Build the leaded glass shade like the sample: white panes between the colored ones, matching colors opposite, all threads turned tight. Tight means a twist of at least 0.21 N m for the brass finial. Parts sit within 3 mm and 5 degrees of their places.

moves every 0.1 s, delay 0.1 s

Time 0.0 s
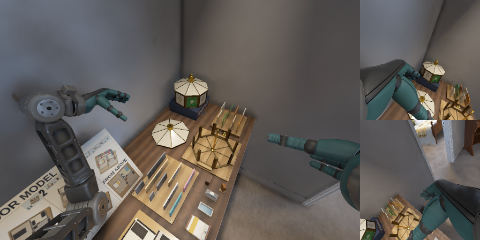C543 R554555293476557579594535503096t515488623i521606624m504606625r487607622e609559212 L449585356576563516517504402096t515512623i521394624m504394625r487393622e424638287 E531544

hold
R500499500 L500499500
R500496500e500496500 L500496500e500496500
R500491500e500491500 L500491500e500491500
R500487500e500486500 L500487500e500486499
R500483500e500483500 L500483500e500483499
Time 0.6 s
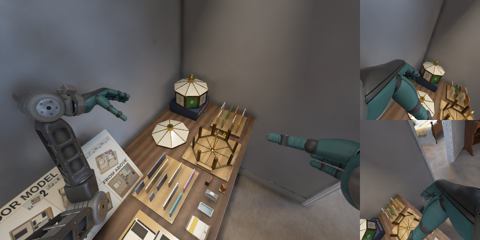C543 R554555293476557579594535503096t515488623i521606624m504606625r487607622e609559212 L449585356576563516517504402096t515512623i521394624m504394625r487393622e424638287 E531544

R500479500e500479500 L500479500e500479500
R500475500e499476501 L500475500e500476502
R500472500e499474501 L500472500e499474504
R500473500e499475501 L500473500e499475504
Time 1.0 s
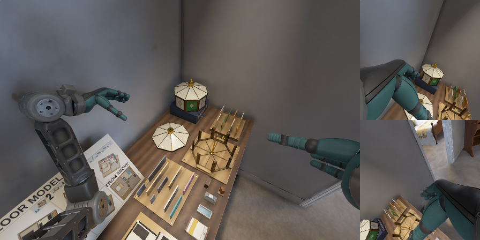C543 R554555293476557579594535503096t515488623i521606624m504606625r487607622e609559212 L449585356576563516517504402096t515512623i521394624m504394625r487393622e424638287 E531544

R500478500e500478500 L500478500e500478501
R500480500e500480500 L500480500e501480499
R500479500e500479500 L500479500e500479499
R500477500e500478500 L500477500e500477500
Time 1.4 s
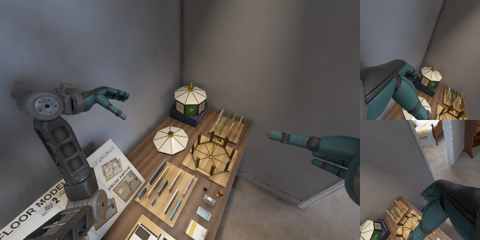C543 R554554293476557578594535503096t515488623i521606624m504606625r487607622e609558212 L449584356576563516517504402096t515512623i521394624m504394625r487393622e424637288 E531544

R500477500e500477500 L500477500e500477500
R500478500e500478500 L500478500e500478499
R500478500e500477500 L500478500e500478500
R500479500e500478500 L500478500e500478500
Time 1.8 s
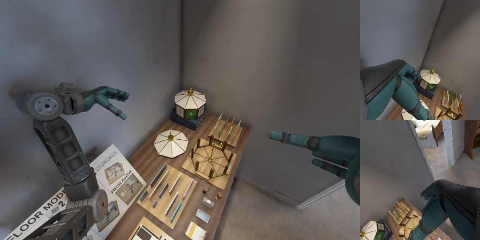C543 R554554293476557579594535503096t515488623i521606624m504606625r487607622e609558212 L449584356576563516517504402096t515512623i521394624m504394625r487393622e424637288 E531544

R500477500e500478500 L500477500e500477501
R500478500e500478500 L500478500e500478500
R500479500e500478500 L500479500e500479499
R500478500e500478500 L500478500e500478500
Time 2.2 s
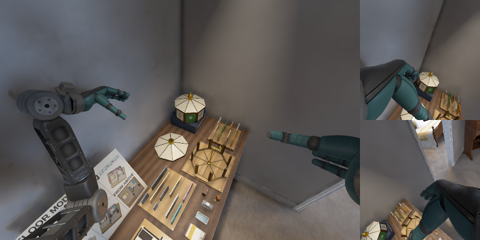C543 R554553293476557579594535503096t515488623i521606624m504606625r487607622e609558212 L449583356576563516517504402096t515512623i521394624m504394625r487393622e424637288 E531544

R500478500e500478500 L500478500e500478500
R500479500e500479500 L500479501e500479499
R500479500e500479500 L500479500e500479499
R500478500e500478500 L500478500e500478500
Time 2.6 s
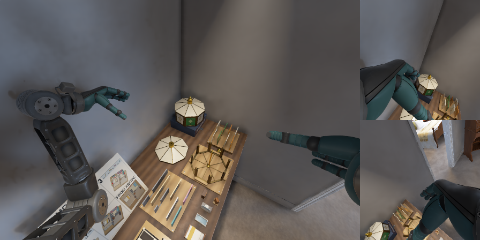C543 R554554293476557579594535503096t515488623i521606624m504606625r487607622e609558212 L449584356576563516517504402096t515512623i521394624m504394625r487393622e424637288 E531544

R500477500e500477500 L500477500e500478500
R500478500e500478500 L500478500e500478500
R500478500e500478500 L500478500e500478500
R500478500e500478500 L500478500e500478500
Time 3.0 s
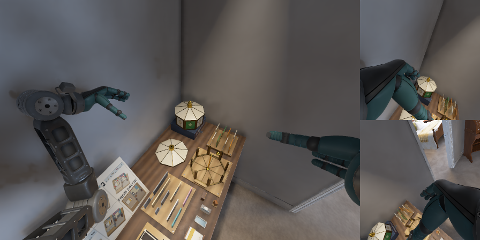C543 R554554293476557579594535503096t515488623i521606624m504606625r487607622e609558212 L449584356576563516517504402096t515512623i521394624m504394625r487393622e424637288 E531544

R500478500e500478500 L500478500e500478500
R500479500e500479500 L500479500e500479500
R500480500e500479500 L500480500e500480499
R500480500e500479500 L500480500e501479499
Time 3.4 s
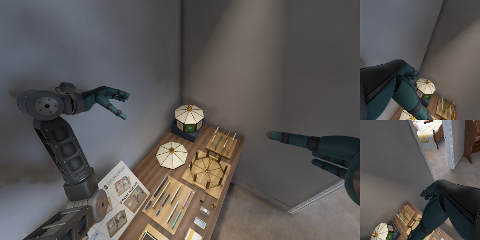C543 R554554293476557579594535503096t515488623i521606624m504606625r487607622e609558212 L449584356576563516517504402096t515512623i521394624m504394625r487393622e424637288 E531544

R500481500e501480499 L500481500e501480497
R500485500e501482499 L500485500e501482495
R500489500e501487499 L500489500e500488496
R500494500e500493499 L500494500e500494499
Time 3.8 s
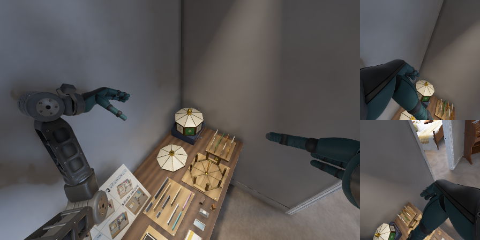C543 R554555293476557579594535503096t515488623i521606624m504606625r487607622e609559212 L449585356576563516517504402096t515512623i521394624m504394625r487393622e424638287 E531544

hold
hold
hold
hold
R500500500
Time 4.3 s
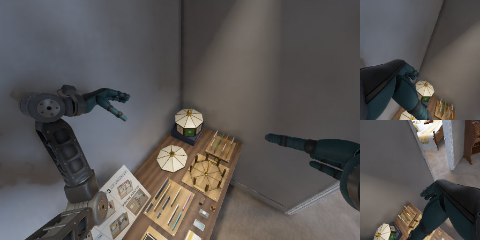C543 R554555293476557579594535503096t515488623i521606624m504606625r487607622e609559212 L449585356576563516517504402096t515512623i521394624m504394625r487393622e424638287 E531544

R500501501499500500500
R500504501498499501500
R499506502497498502500
R499509503497497503500
R499511504496497503500e500511504
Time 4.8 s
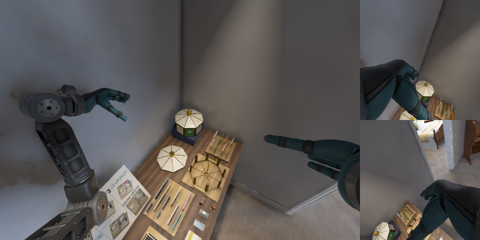C543 R554557293475559577593536503096t515488623i521606624m504606625r487607622e609560212 L449585356576563516517504402096t515512623i521394624m504394625r487393622e424638287 E531544

R500514504494497504500e500514505
R499516505493496505500e500516505
R498518505493495506500e500517504
R497521505493494506500e500518503
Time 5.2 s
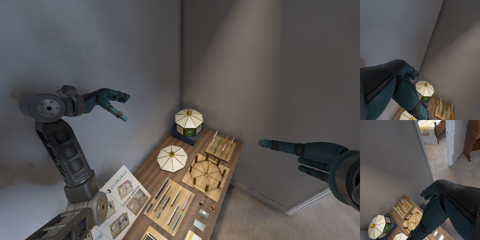C543 R553563295468563571591542504096t515488623i521606624m504606625r487607622e609565213 L449585356576563516517504402096t515512623i521394624m504394625r487393622e424639287 E531544

R497523506492494507500e499522505
R497525506491494508500e498523505
R496527505490493509500e498524504
R496529504490492510500e498526502
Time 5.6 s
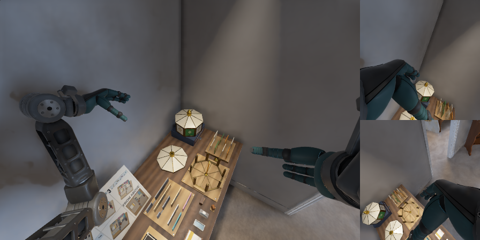C543 R552572297456566560586551507096t515488623i521606624m504606625r487607622e609574215 L449586356576563516517504402096t515512623i521394624m504394625r487393622e424639286 E531544

R496530504490491511500e496530503
R495532504490491512500e496532501
R494535503490491513500e495532500
R494535502491491515500e494535497
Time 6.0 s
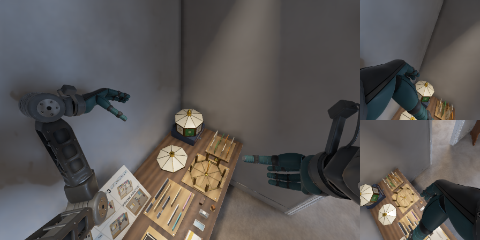C543 R549584298439566544576564508096t515488623i521606624m504606625r487607622e608585216 L449585356576563516517504402096t515512623i521394624m504394625r487393622e424638287 E531544

R494536500491491516500e493537495
R493538499491491517500e491537494
R493539498491491518500e490538492
R493539497492492519500e488539490
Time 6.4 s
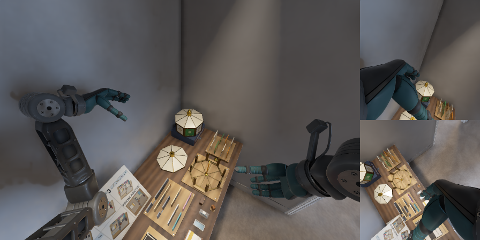C543 R546599297421555527559580507096t515488623i521606624m504606625r487607622e605600214 L449585356576563516517504402096t515512623i521394624m504394625r487393622e424639287 E531544

R493540495493493520500e487540487
R494541494493493522500e485539485
R495542492493494523500e483539482
R495542491494496523500e481539479
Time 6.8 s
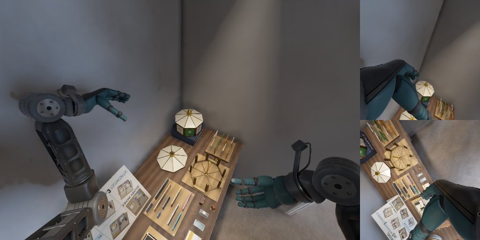C543 R543615295406533512533594503096t515488623i521606624m504606625r487607622e600616209 L449585356576563516517504402096t515512623i521394624m504394625r487393622e424638287 E531544

R495544489496498524500e480538476
R496545486496499524500e478537473
R497546484496501525500e476535471
R497547482497503525500e474532468
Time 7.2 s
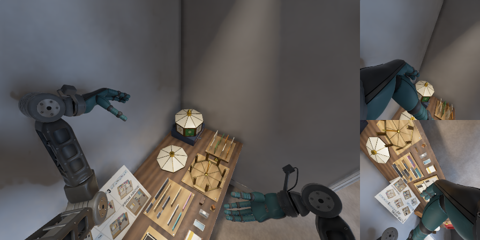C543 R541631290400500507500600496096t515488623i521606624m504606625r487607622e591631200 L449585356576563516517504402096t515512623i521394624m504394625r487393622e424638287 E531544

R499549479497506524500e473530465
R499549476497508523500e472527463
R500551472497510523500e470524461
R500552469497512522500e469520460
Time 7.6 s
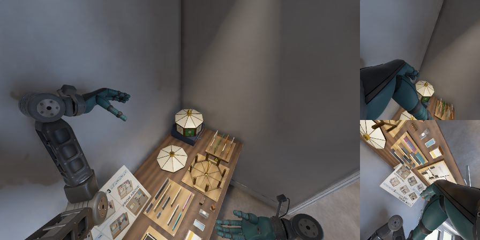C543 R540650282407467514466594493096t515488623i521606624m504606625r487607622e581644186 L449585356576563516517504402096t515512623i521394624m504394625r487393622e424638287 E531544

R500554464497514521500e468517458
R500555460496516519500e468513457
R500555454495517517500e467509456
R499555450494519515500e467504456
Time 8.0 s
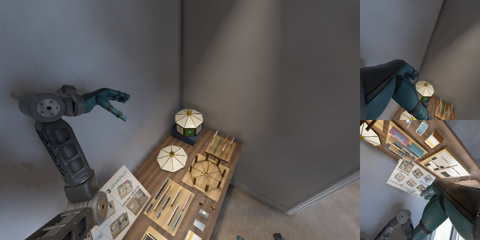C543 R541670269425443532439579498096t515488623i521606624m504606625r487607622e568651169 L449585356576563516517504402096t515512623i521394624m504394625r487393622e424638287 E531544

R498556445493521513500
R497558440492523510500
R495562437489525505500
R491573435485529498500e464491460
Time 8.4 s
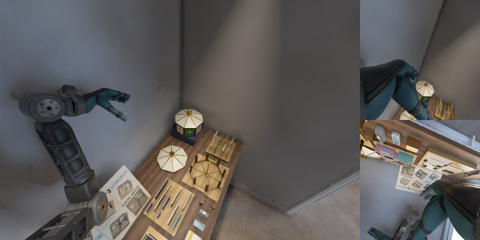C543 R542693248450435557427567512096t515488623i521606624m504606625r487607622e554651151 L449585356576563516517504402096t515512623i521394624m504394625r487393622e424639287 E531544

R488584437480530490500e465490467
R486585445476527484500e469492477
R486578457475520480500e474494487
R486571463475513479500e479496494
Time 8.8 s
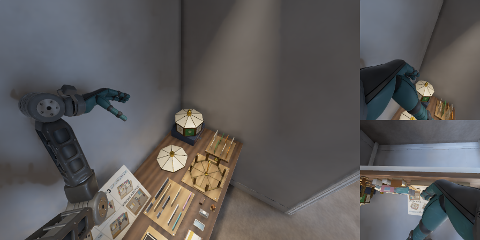C543 R538726224473457586442578520096t515488623i521606624m504606625r487607622e540648138 L449585356576563516517504402096t515512623i521394624m504394625r487393622e424638287 E531544

R486565463476509479500e482498498
R485558462476506480500e484498499
R485553460476503481500e485498499
R485548458476501482500e485499500
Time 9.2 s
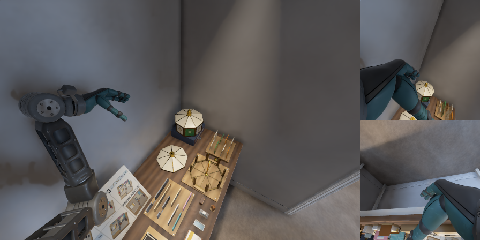C543 R533754208479495598470595498096t515488623i521606624m504606625r487607622e532647137 L449585356576563516517504402096t515512623i521394624m504394625r487393622e424638287 E531544

R484543455476499483500e486499501
R483537453476497484500e487498501
R483531453477496485500e488498502
R483526454478495487500e489499502
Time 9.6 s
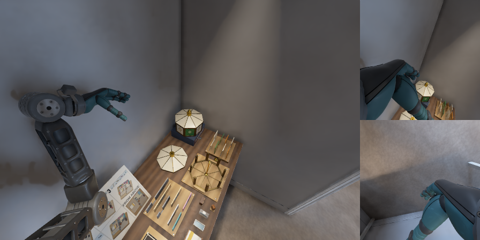C543 R527774190482531593494594467096t515488623i521606624m504606625r487607622e527647137 L449585356576563516517504402096t515512623i521394624m504394625r487393622e424638287 E531544

R483522454479494488500e489499502
R484518455480493489500
R484513455481493491500
R485509458482493492500
